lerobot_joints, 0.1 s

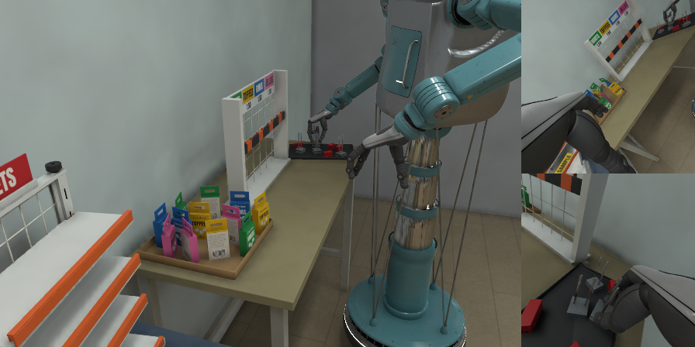R joints -30 37 10 71 -70 23 130, 237 -490 48, 14 32 -94, 95 -32 4, 11, tips 15 28 124, 15 63 125, 6 44 66. L joints 33 91 -61 100 122 -35 -60, 359 441 286, 0 0 -100, -71 70 0, 96, tips 15 12 123, 21 -106 124, 4 -106 125. Torso joints 508. Base. Camera 751 1290 703, -13 -91 -40, -99 16 -4
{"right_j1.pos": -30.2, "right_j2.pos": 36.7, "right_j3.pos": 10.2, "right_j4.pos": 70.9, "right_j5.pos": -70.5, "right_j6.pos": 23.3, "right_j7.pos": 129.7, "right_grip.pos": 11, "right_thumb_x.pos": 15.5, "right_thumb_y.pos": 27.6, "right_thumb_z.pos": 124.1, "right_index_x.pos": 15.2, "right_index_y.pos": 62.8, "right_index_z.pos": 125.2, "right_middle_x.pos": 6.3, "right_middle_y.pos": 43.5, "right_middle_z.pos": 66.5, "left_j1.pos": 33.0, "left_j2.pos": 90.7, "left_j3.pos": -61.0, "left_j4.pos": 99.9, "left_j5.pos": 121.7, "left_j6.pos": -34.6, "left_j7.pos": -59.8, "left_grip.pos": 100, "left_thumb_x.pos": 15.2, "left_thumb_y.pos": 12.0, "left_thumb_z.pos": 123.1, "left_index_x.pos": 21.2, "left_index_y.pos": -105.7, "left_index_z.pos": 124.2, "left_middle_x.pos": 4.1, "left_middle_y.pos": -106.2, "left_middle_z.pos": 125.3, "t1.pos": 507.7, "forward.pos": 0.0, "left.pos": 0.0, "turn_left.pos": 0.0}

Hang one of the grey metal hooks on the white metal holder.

{"right_j1.pos": -40.0, "right_j2.pos": 44.3, "right_j3.pos": 10.3, "right_j4.pos": 83.4, "right_j5.pos": -73.3, "right_j6.pos": 17.4, "right_j7.pos": 143.4, "right_grip.pos": 0, "right_thumb_x.pos": 15.8, "right_thumb_y.pos": 38.3, "right_thumb_z.pos": 121.7, "right_index_x.pos": 17.4, "right_index_y.pos": 51.6, "right_index_z.pos": 122.0, "right_middle_x.pos": 6.3, "right_middle_y.pos": 43.5, "right_middle_z.pos": 63.5, "left_j1.pos": 33.0, "left_j2.pos": 90.6, "left_j3.pos": -61.0, "left_j4.pos": 99.8, "left_j5.pos": 121.6, "left_j6.pos": -34.7, "left_j7.pos": -59.7, "left_grip.pos": 100, "left_thumb_x.pos": 15.2, "left_thumb_y.pos": 12.0, "left_thumb_z.pos": 123.1, "left_index_x.pos": 21.2, "left_index_y.pos": -105.7, "left_index_z.pos": 124.2, "left_middle_x.pos": 4.1, "left_middle_y.pos": -106.2, "left_middle_z.pos": 125.3, "t1.pos": 508.0, "forward.pos": -0.2, "left.pos": 0.0, "turn_left.pos": 0.0}
